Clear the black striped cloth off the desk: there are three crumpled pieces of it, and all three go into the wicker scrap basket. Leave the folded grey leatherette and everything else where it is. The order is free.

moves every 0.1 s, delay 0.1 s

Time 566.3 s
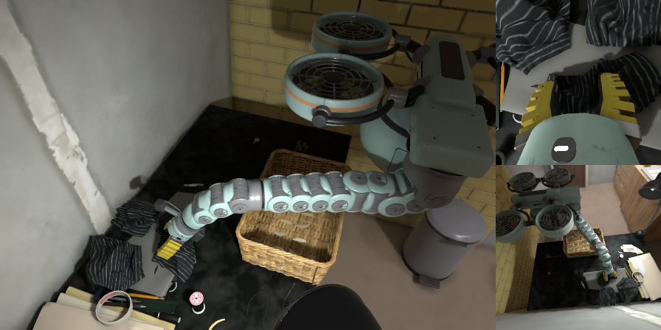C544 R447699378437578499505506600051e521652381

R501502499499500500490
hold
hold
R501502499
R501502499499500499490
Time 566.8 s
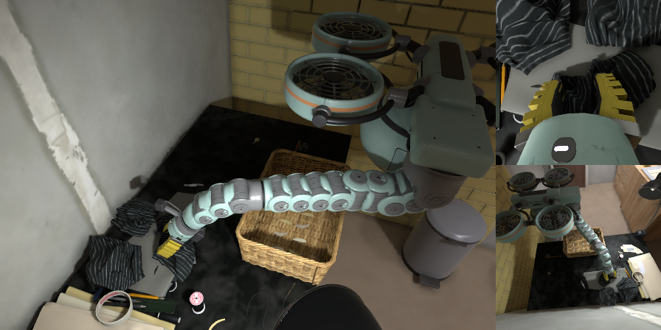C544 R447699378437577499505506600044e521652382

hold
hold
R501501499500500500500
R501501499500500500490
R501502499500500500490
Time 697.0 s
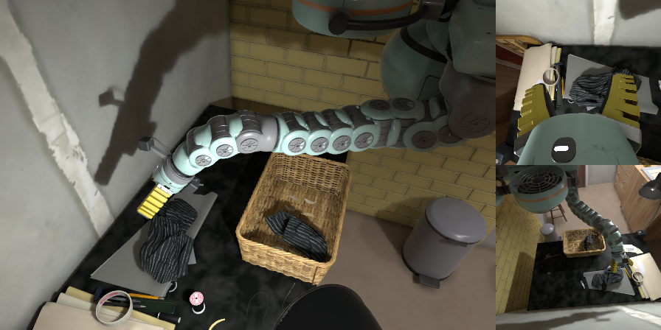C544 R448646371433574496507512599075e524607381

R500529501e500528500
R500527500e500527500
R500523500e500525500
R500525500e500525500
R500524500e500524500
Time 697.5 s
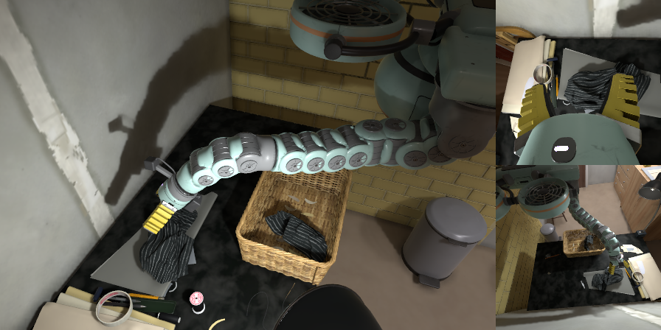C544 R448659371433574496507512599075e524621381

R500523500e500523500
R500523500e500523500
R500521500e500522501
R500523500e500523500
R500523500e500524500
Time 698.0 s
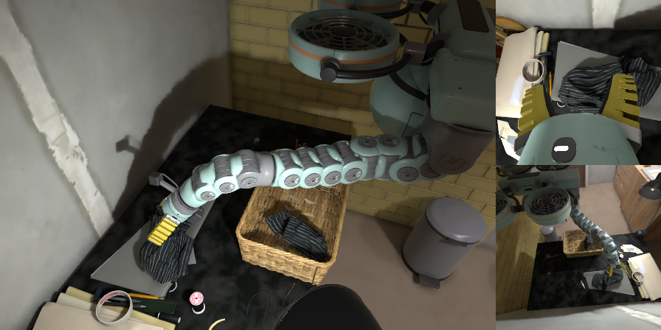C544 R448671371433574496507512599075e524632381

R500524500500499500500e500524501
R500521500e500522501
R500516500e499519501
R500510500e501512500
hold
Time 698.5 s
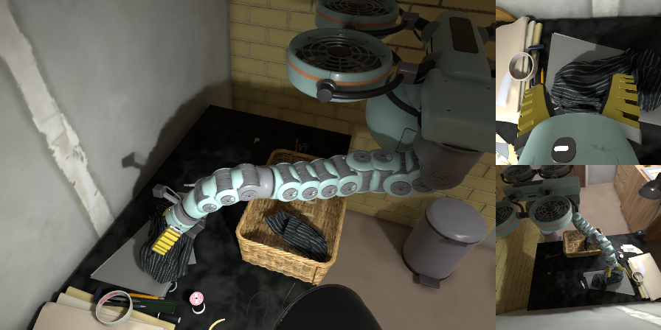C544 R449680371433574495506512599075e524642381

hold
hold
hold
hold
R499512499e499502500
R498524499501500500500e498506498
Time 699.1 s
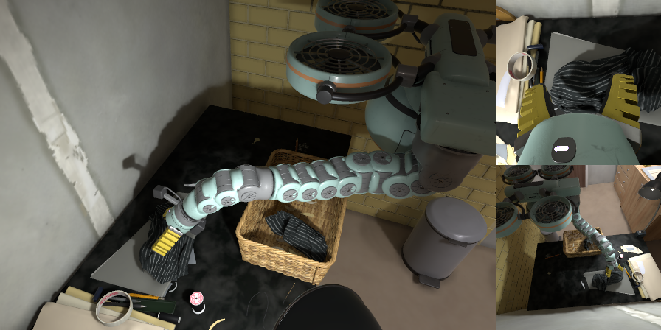C544 R448680372433574495506512599075e524642381

R499533499e499509496
R499531499e498507495
R500522500500501500500e497504497
hold
hold
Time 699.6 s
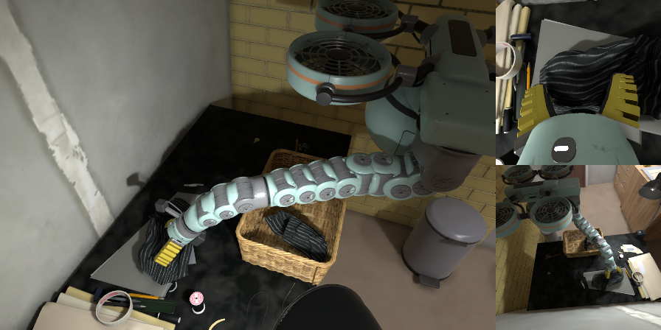C544 R448693371433574496507511599075e523645380

R500500501
hold
R500502501
R500504500
R501506500
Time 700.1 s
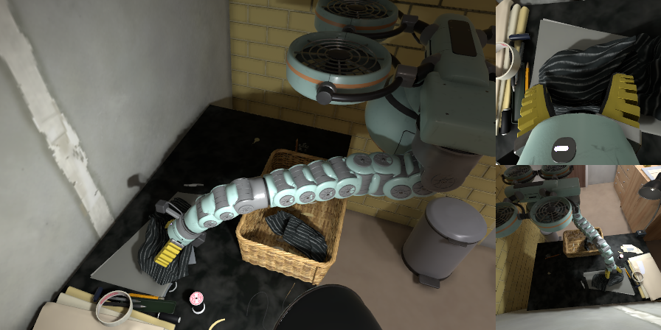C544 R448694371433574496507511599075e523645380

R501507500
R501507500
R501507500
R501507500
R500508501
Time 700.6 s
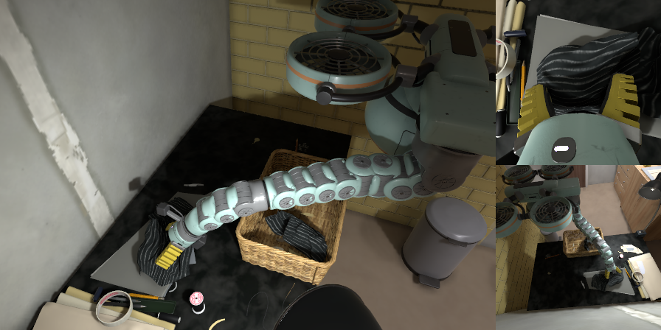C544 R448696371433574496507511599075e523647379

R500508500
R501508500
R501508500
R501507501
R501500500
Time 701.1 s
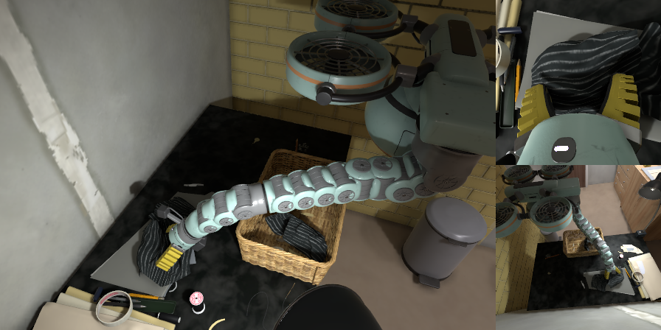C544 R448699371433574497507511599076e522649378

R502499500
hold
R501502500
hold
hold
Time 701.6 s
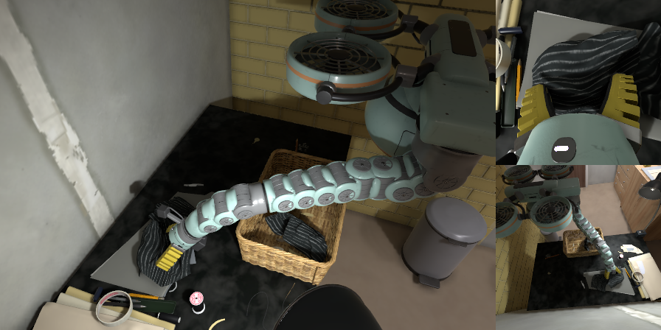C544 R448698371433574496507511599075e522648379

R501501500499500500490
R501500500499500500490
R501500501500500500490
hold
R500501500500500500490
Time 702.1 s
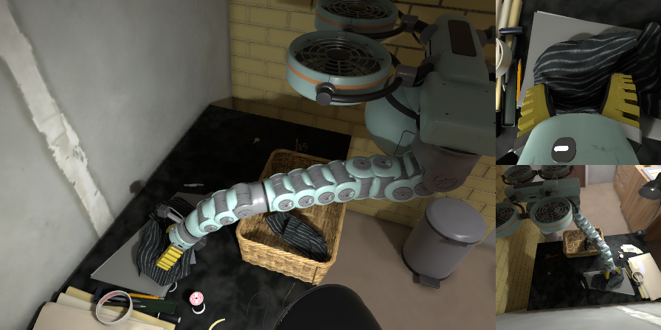C544 R448698372433574496507511599069e522648379

hold
hold
R501501500500500500495
hold
hold
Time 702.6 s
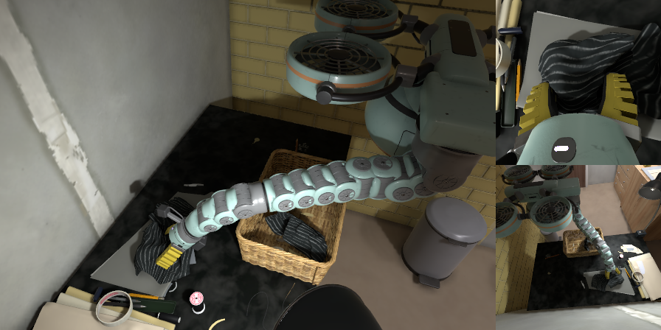C544 R448698372433574497507511599065e522648379

hold
R500501499499499500490
R500500499499499500490
R501500499499500500490
hold
